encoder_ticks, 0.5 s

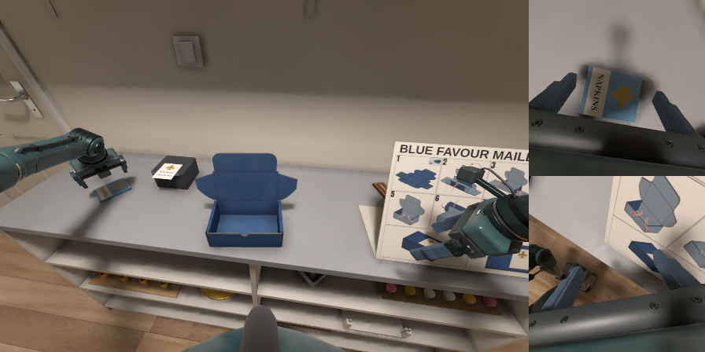R joints 95 101 -96 131 92 -65 -7, 351 -353 128, 34 25 -91, 59 -81 -1, 99. L joints 90 41 -116 40 83 -52 55, 659 545 63, 37 40 -84, 72 -69 -1, 110. Torso joints 328. Base. Camera 116 -1 489, 78 -1 -62, -1 -100 0
3131,3199,955,3537,3092,1307,1971,99,3073,2518,727,2500,2988,1460,2669,110,328,0,0,2048

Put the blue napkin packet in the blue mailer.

3131,3199,954,3536,3092,1307,1971,99,3034,2510,732,2492,2974,1487,2696,110,328,0,0,2048
